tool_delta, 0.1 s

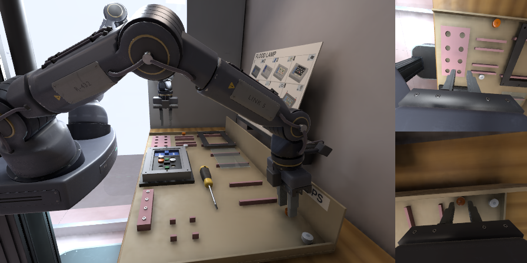R 234 328 425, 17 99 3, 16 0 -99, 32. L -144 246 912, 0 100 0, 99 0 15, 26. Base. Camera 365, 1 30 95, 100 -2 0

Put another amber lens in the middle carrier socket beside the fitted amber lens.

R500500507 L500500500 B500500500
